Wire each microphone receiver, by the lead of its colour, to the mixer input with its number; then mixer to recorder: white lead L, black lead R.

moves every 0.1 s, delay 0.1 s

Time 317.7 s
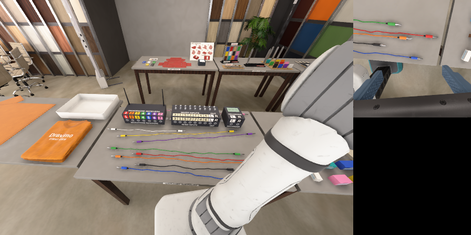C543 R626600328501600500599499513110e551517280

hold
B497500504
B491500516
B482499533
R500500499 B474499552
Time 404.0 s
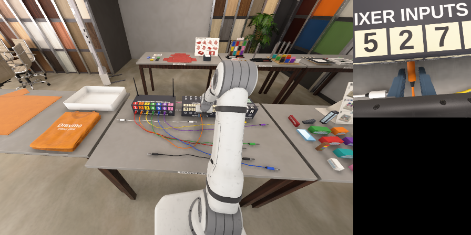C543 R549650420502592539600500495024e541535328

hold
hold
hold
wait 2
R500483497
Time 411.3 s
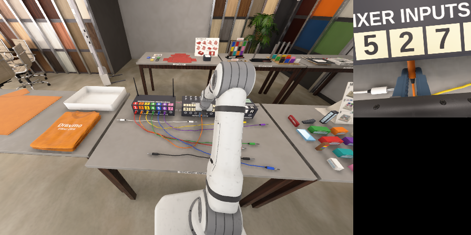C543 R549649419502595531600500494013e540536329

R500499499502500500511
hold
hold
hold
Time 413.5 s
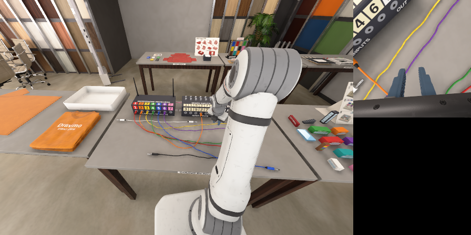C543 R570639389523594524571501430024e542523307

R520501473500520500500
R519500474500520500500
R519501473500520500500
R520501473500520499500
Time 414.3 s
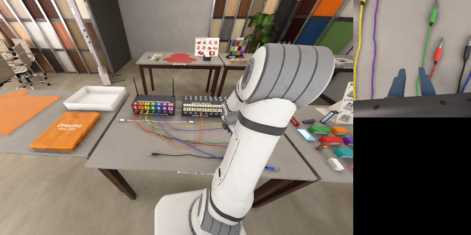C543 R587640366533594507521500402024e545520299

R518501473500520499500
R517500475500518500500
R511500484499511500500
R504500494
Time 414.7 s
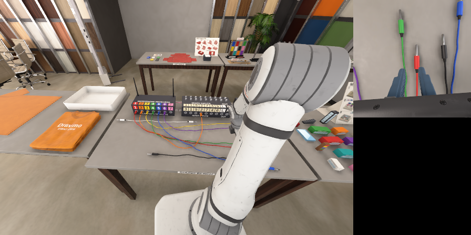C543 R595641355534594498492501400024e547520297

R500500500500501499500
hold
R500500500500500500500
hold
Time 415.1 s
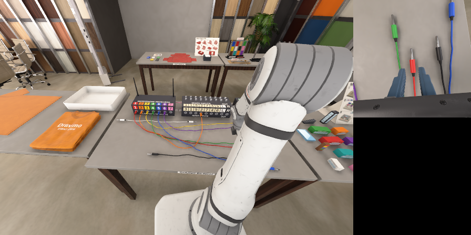C543 R596641353534594496488500401024e548520297

hold
R499518500
R499535500
R500538500
R500529499
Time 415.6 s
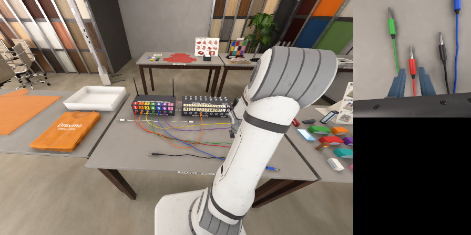C543 R595650353534594496488500401024e550522302

R499518499
R500511500
R500505500
hold
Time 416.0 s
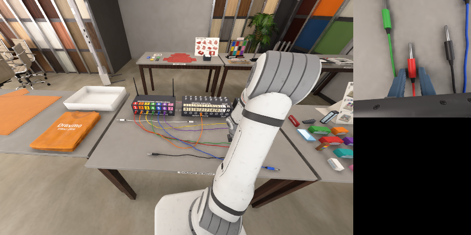C543 R596657353534594496489500401024e553525309

hold
R500502500500501500476
hold
hold
R500502500
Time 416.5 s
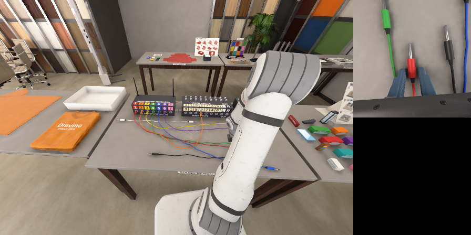C543 R595657353534594496488501401019e553525309

hold
hold
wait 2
R499484501499498501500
R495467504499496501500
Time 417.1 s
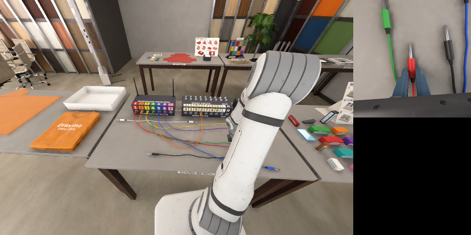C543 R595657353535594496488501401013e553525309

R486467510500490500500
R478481516500485500500
R475492521500482500500
R474495521500481500500
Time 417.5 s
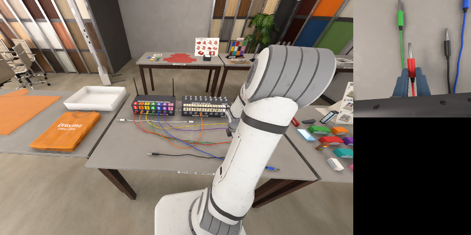C543 R590646357534594500501500400013e547521301

R474497520500481500500
R474497520500481501500
R473497520501481501500
R473497520501481501500
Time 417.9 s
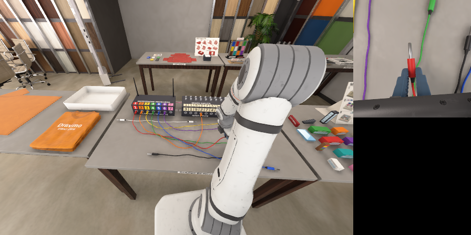C543 R579644366533594509529499404013e543521301

R473498520500481500500
R473498520500482500500
R473497520500482500500
R473497520500481501500
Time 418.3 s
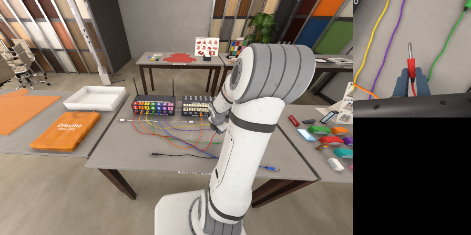C543 R568643374529594518554500416013e540521301

R473497520500481501500
R473497520500481501500
R473497519500481500500
R473498519500481500500
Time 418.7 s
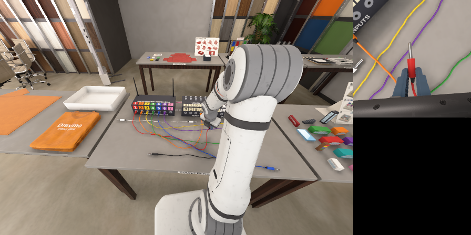C543 R556642383523594525575500434013e537521303

R472498520500482501500
R472497519500482501500
R472497519501481500500
R473497519501481500500
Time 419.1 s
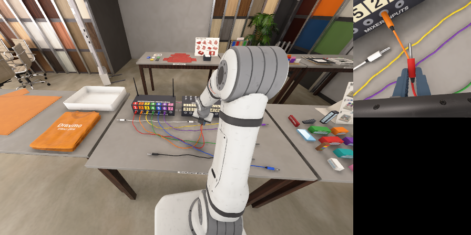C543 R544641391515594530590500457013e535522306

R473497519500481501500
R474499519500482501500
R478506521500485500500
R484514523500488500500
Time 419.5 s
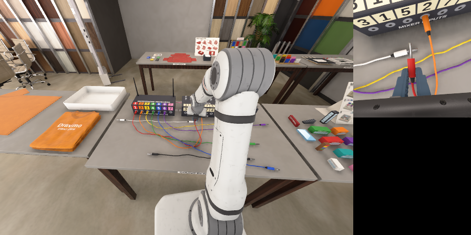C543 R533640399506594534598500483013e532524310

R491520522
R497520518
R500513510500499500500
R501504504
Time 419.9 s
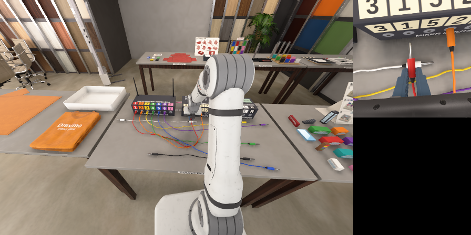C543 R528647408502594534600500493013e531530320

hold
hold
hold
R500500503
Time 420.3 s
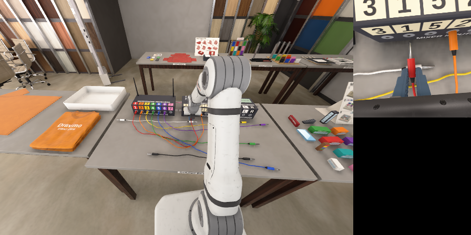C543 R529648409502594534600500494013e531530322

R500499506
R500500508
R501500509
R501500511
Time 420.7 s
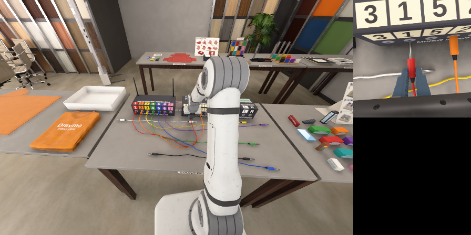C543 R529648412502594534600500494013e531531323

R501500513
R501499515
R501500515
R501500516
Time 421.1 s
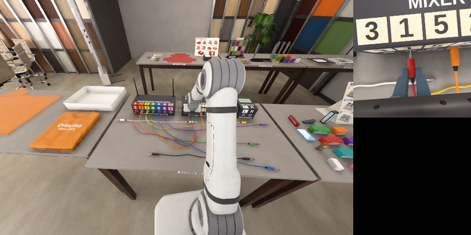C543 R529648417502594533600500494013e531533327

R501500516
R501500516
R501500513
hold
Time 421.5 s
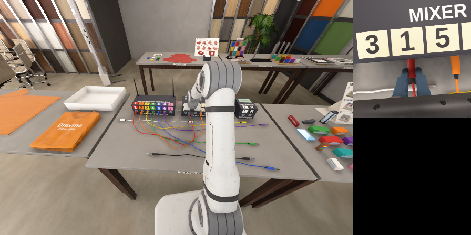C543 R529648421502595532600500494013e531536330

R501499512
hold
hold
R501499506
R500499501
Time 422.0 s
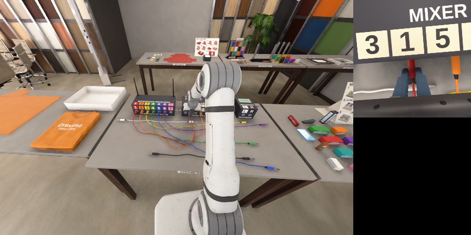C543 R529648421502595531600500494013e531536331

R500499499
R500499499502500500511
hold
hold
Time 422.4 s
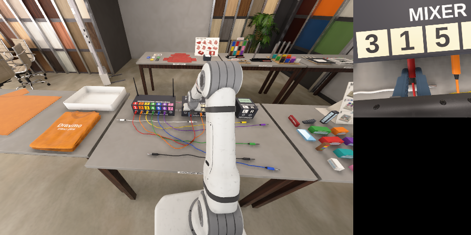C543 R529648420502594533600500494018e531535329

hold
hold
hold
R503482495500501500500
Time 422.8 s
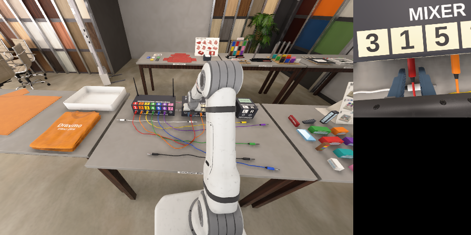C543 R529648420502594534600500494024e531535328

R509467491500503500500
R526469489500508500500
R543484491500513500500
R553496494500516500500
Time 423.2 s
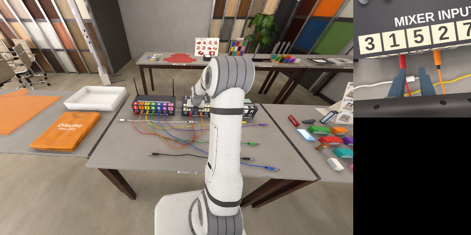C543 R537638417505594534599500486024e533530322

R556500494500518500500
R557501494500518500500
R557502495500518500500
R557502494500518499500
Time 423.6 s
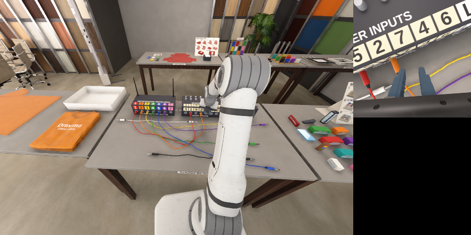C543 R560638414512594532592501461024e541530320

R556502494500518499500
R556501494500517499500
R556501494500517500500
R556501494500518500500
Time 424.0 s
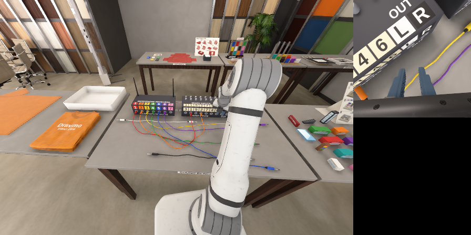C543 R584639411520594527579501439024e549532322

R556501494500518499500
R556502494500517499500
R556502493500517499500
R556502493500518499500
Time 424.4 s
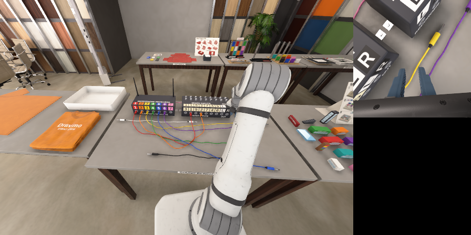C543 R608639409526594521561501421024e558535324

R556501494500518499500
R556501494500518500500
R556502493500518500500
R555502493500517499500
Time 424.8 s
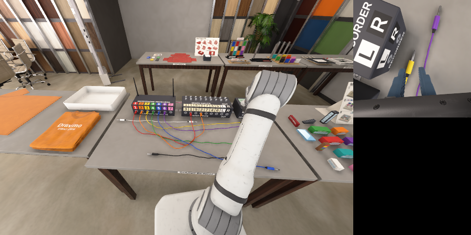C543 R632640406531594513538501408024e569542328

R555502493500517499500
R555501493500518500500
R551502494500517500500
R532501496500510499500
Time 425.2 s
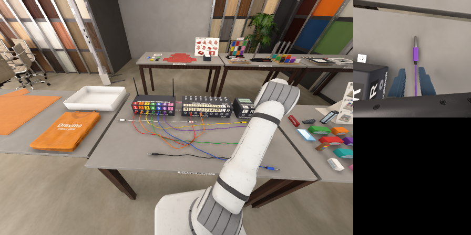C543 R658641403533594504510500401024e584556332

R511500498
hold
hold
R499518500
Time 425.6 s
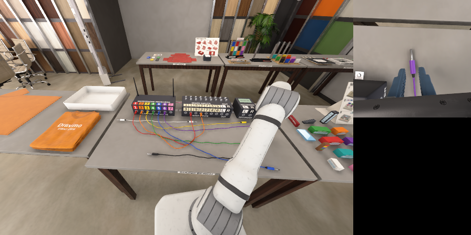C543 R661641402534594503508500400024e585557332

R497534500500499500500
R498537500
R499527500
R499517499
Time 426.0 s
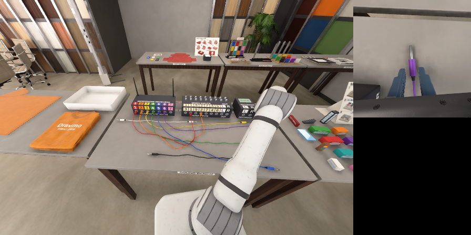C543 R660653402534594503508500400024e586560334

R500511500
R500505500
hold
hold
R500502500500500500477
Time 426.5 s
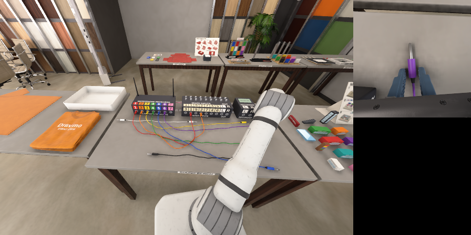C543 R660656403534594503508500400023e587562335

hold
hold
hold
hold
hold
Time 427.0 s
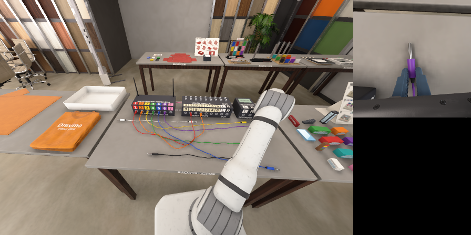C543 R660656403534594503508500400013e587562336

R500502500
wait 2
R497484500500499500500
R492467500500496500500
R480466500500490500500
R468480499500484501500
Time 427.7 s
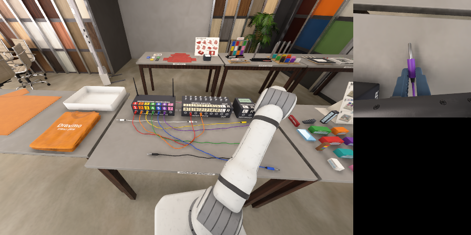C543 R658650402535594504511500401012e585558333

R462491499499481501500
R462494499500480500500
R462496499500480500500
R461497499500480501500
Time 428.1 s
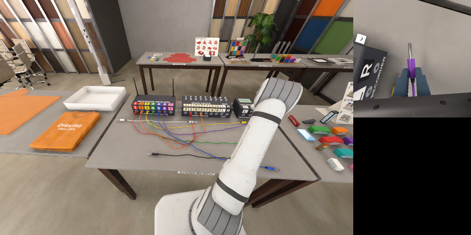C543 R644644402532594513536500407012e577547328

R461497499500481501500
R461496499500481501500
R461496498500481500500
R461496498500480500500
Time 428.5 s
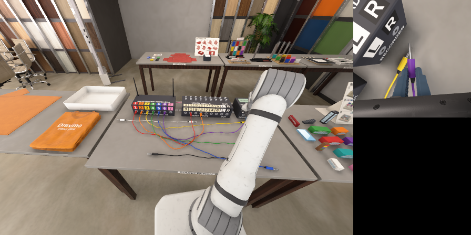C543 R627643402527594521561500421012e569539324

R461497498500480501500
R461497499499481501500
R461497499499481501500
R461496498500480500500
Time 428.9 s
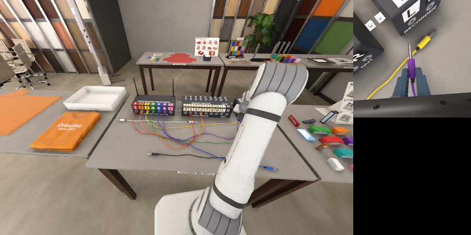C543 R611642401520594528581500441012e562533319

R461496498500480500500
R460496498500481501500
R460497498500481501500
R462498499500481501500
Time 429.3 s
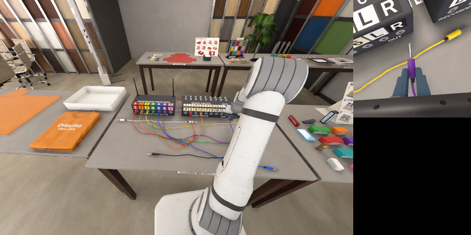C543 R594640400511594532594500467012e556529315

R467505504500483500500
R473513509500486500500
R485520515500492500500
R495521516500497501500
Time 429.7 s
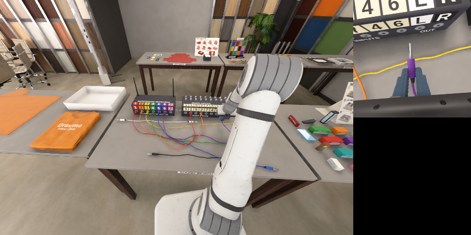C543 R580642402503594534600500491012e552529316

R500514511
R500504504500500500500
hold
R500499499
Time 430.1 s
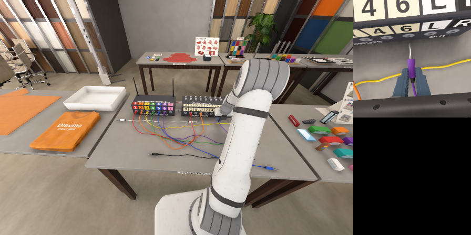C543 R578648406502594534600500494012e553532322

hold
R500500500
R500500503
R501500507
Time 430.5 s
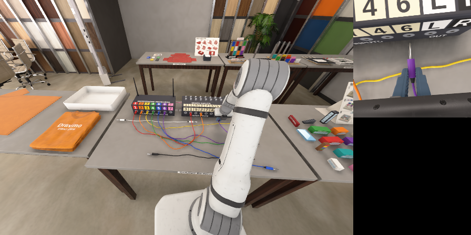C543 R579648406502594534600500494012e553532321

R501500509
R501500510
R500500511
R501500513
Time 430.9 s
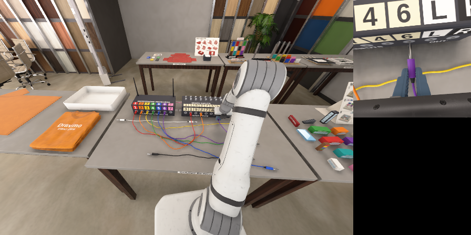C543 R579648410502594533600500494012e554534324

R501500514
R501500515
R501500516
R501500516
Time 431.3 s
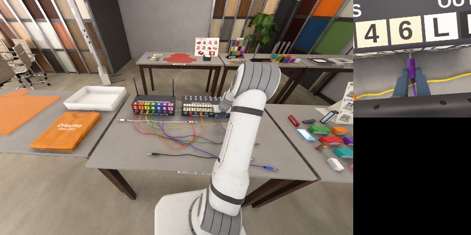C543 R579648415502594533600500494012e554536327

R502500517
R501500514
R501500512
hold
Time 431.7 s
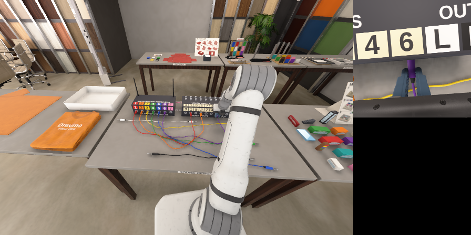C543 R579648418501595531600501494013e555538331

hold
R501500505
R501500500
R501499499
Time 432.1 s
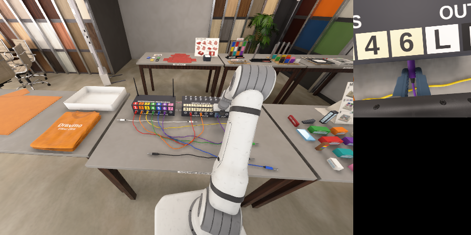C543 R579648418501595531600500494012e554538330

R500499499501500500512
hold
hold
hold
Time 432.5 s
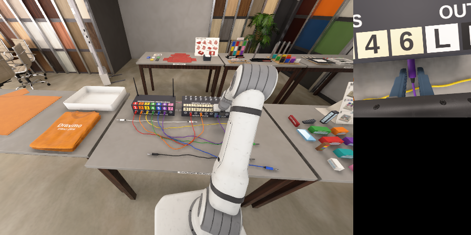C543 R579648417501594533600500494024e554537328

hold
hold
R502482495500501500500
R504467491500504500500
R511469490500510501500
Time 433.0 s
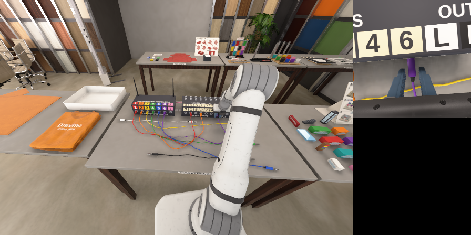C543 R579646416502594533600500494024e554536326

R518485493499515502500
R523496496499518502500
R522499497499519502500
R522501496499519502500
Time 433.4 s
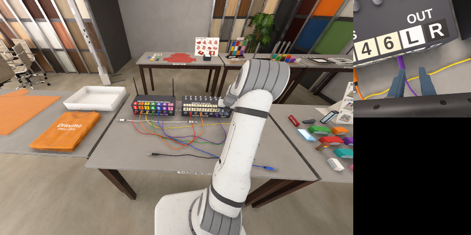C543 R586638413506595532597503474024e554533322

R522502497499519502500
R522502497500519502500
R522501497500518502500
R523501497500518502500
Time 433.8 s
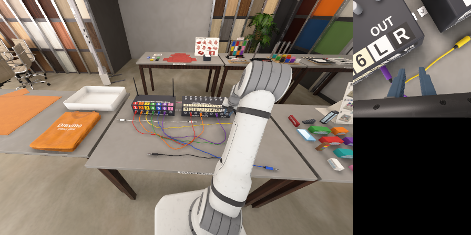C543 R595638412511595528586505448024e557534323

R522502497501519502500
R522502497501519502500
R522501497501519502500
R522501497501518502500
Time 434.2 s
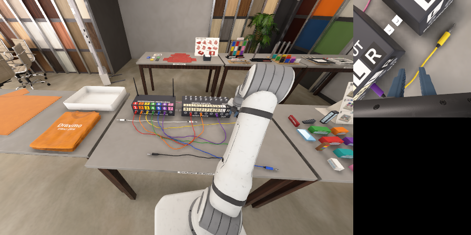C543 R605639411515595526568509427024e561536324

R522501496501518502500
R522501497501519502500
R522501497501519502500
R522501497501519502500
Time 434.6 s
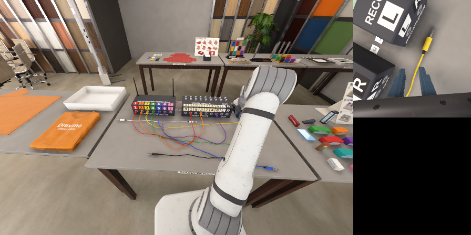C543 R614639409519596522545512412024e565538325

R522502496501518502500
R522502497502518501500
R521501497502518501500
R512500498501511500500
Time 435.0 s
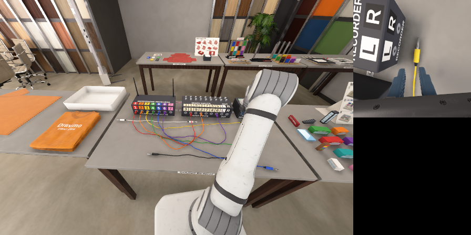C543 R624640408521596519519515403024e569541327

hold
R500499500500500500500
hold
hold
